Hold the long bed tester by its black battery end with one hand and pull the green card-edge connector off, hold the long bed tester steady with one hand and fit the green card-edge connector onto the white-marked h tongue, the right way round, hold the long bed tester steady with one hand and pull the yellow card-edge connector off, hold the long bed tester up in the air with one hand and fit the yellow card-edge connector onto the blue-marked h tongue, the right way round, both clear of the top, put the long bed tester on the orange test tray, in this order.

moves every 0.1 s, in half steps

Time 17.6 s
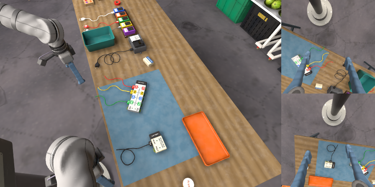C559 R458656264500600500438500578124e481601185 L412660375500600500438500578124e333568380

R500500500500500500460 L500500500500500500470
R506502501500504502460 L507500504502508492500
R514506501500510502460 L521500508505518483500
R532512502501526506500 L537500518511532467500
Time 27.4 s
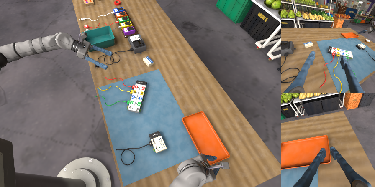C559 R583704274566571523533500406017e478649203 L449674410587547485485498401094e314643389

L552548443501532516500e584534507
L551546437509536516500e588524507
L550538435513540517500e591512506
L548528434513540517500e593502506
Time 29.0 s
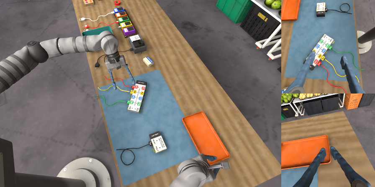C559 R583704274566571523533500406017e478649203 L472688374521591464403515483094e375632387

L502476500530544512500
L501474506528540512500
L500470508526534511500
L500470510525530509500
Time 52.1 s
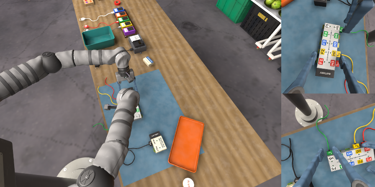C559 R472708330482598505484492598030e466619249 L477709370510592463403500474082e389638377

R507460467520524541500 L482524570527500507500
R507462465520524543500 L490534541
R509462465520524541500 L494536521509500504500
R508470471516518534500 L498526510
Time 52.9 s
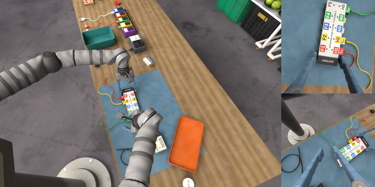C559 R474698322454584528509474596034e478625227 L474715380506597475403500474080e390638376

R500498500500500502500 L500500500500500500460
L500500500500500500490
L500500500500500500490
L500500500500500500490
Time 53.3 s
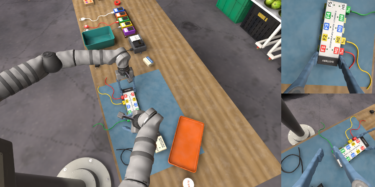C559 R474698322453584528510474596034e478625227 L474715380506597475403500474069e390638376

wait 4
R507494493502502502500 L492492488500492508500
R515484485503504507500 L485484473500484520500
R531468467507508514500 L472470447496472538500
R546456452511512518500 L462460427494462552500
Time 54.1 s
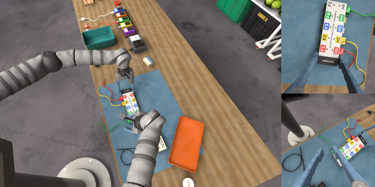C559 R476696321452583529512473596034e479625224 L473714377502597475405494469069e392636375

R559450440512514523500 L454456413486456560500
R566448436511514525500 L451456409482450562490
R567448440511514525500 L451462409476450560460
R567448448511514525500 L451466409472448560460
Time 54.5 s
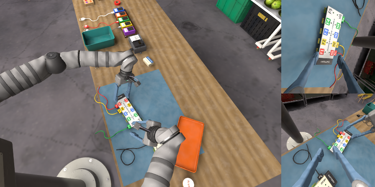C559 R487687310444572539524469592034e482625214 L465706361476589462428458446061e399633370

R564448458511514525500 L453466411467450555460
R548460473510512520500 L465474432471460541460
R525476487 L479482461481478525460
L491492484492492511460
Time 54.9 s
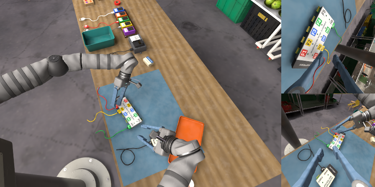C559 R496680304439563547534467588034e482626211 L459702350467575443454435440034e401636368

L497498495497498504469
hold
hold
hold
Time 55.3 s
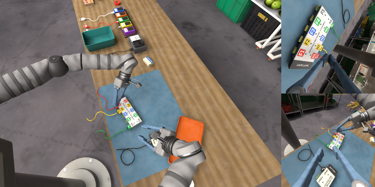C559 R496679304438562548535467588034e482626211 L458701349466573441457432440000e401636368

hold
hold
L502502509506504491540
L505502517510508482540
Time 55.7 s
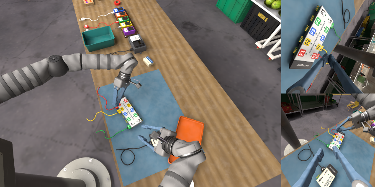C559 R496680304438562548535467588034e482626211 L458701349466574441457433440000e401636368

L508504532519516465540
L510506543526520454540
L513504549529524445540
L514502554532524441540
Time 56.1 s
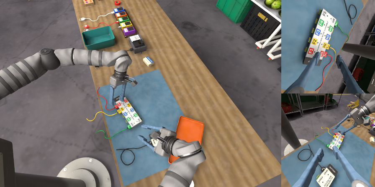C559 R496680304438562548535467588034e482626211 L460703356482589458433458439073e390634377

L516502554532524441540
L516502552532524443522
L514502542526520452500
L510500531520516463500
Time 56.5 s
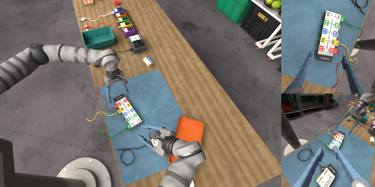C559 R496680304438562548535467588034e482626211 L462703365507597475417492444103e375635386

L507498518511508478500
L502500509504504489500
hold
hold
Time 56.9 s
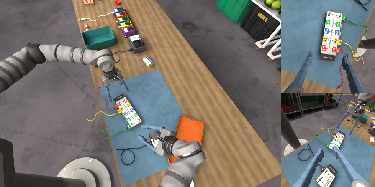C559 R496680304438562548535467588034e482626211 L463703366514597478416500446103e370635388

hold
L500518502
L499536504500502500480
L500554502
L502558502
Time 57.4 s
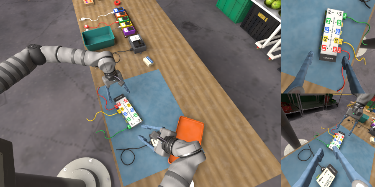C559 R496680304438563548535467588034e482626211 L463707367514597478415500447102e371637387

L500552500
L502540500
L500524500
hold
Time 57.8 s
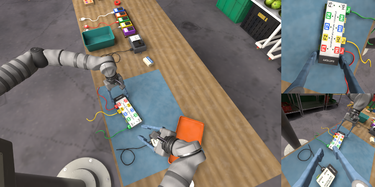C559 R496680304438563548535467588034e482626211 L463715367514597478415500447083e371641386

hold
L498500500500500500460
L500500500500500500460
L500500500500500500460
hold
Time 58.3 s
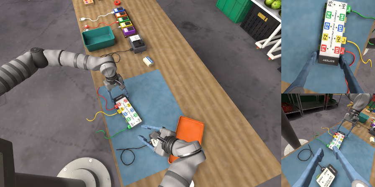C559 R496680304438562548535467588034e482626211 L463715367514597478415500447083e371641386

L500500500500500500460
L500500500500500500490
L500500500500500500490
L500500500500500500490
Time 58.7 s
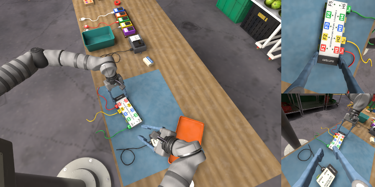C559 R496680304438562548535467588034e482626211 L463715367514597478415500447069e371641386

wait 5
R500496500 L497492493498496510500
R500492500502502502500 L493484486494492519500
R500486500503504505500 L489472473489486536500
R502482500505504507500 L485462462482480549500
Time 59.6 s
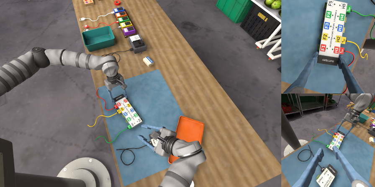C559 R496678304438562549536467587034e482626210 L462713365506597475418490444069e375639385

R502478500504504509500 L482456456476476558500
R502476500504504509500 L481456451472474560500
R504476501504506509500 L480458449468472559500
R505476497504506509500 L482460447464470556500
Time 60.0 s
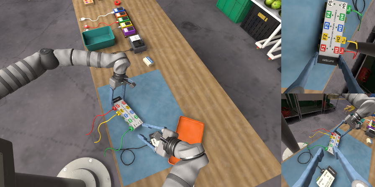C559 R497675304437557552540467585034e482626209 L458707357479589460436456437069e390635377

R507476497504506509500 L482458447461470553500
R505476497504504509500 L484452448458470547500
R502476500504504509500 L482436445452472537500
R500478502504504509500 L482422445446470526500
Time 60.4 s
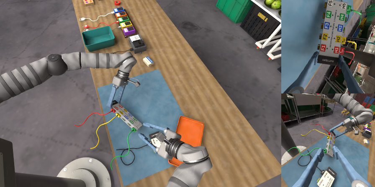C559 R498671304435553555544467583034e482626208 L455699348465568435464427443069e400635369

R497478505504506509500 L482410445443470519500
R497478505505506507500 L482408449444472515500
R497480505503504507500 L484420460453478513500
R497486504503502505500 L487440471464484509500e456536524
